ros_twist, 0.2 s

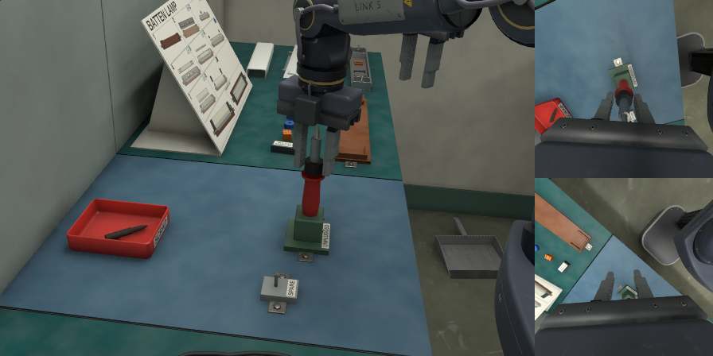R 299 -355 233, 0 0 -100, -72 69 0, 35. L 449 -194 139, 0 0 -100, -92 39 1, 36. Base. Camera 432 561 524, 10 -87 -48, -99 -13 4

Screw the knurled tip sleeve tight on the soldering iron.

right_twist: {linear: {x: 0.000, y: 0.000, z: 0.000}, angular: {x: 0.00, y: 0.00, z: 0.00}}
right_gripper: {position: 0.035}
left_twist: {linear: {x: -0.002, y: 0.001, z: 0.000}, angular: {x: 0.00, y: 0.00, z: 1.51}}
left_gripper: {position: 0.000}
cmd_vel: {linear: {x: 0.000, y: 0.000}, angular: {z: 0.00}}
